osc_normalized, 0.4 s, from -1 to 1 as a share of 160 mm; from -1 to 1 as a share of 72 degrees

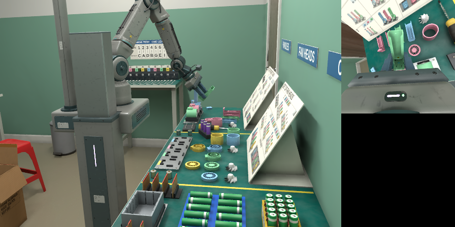R 414 -374 944, 17 -60 -78, -90 22 -37, 30. Base. Camera -1336 -549 1285, 95 20 -24, 20 -98 -4

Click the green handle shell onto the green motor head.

[-0.155, 0.235, 0.028, -0.306, 0.183, 0.013, 0.99, 0.000, 0.000, 0.000]
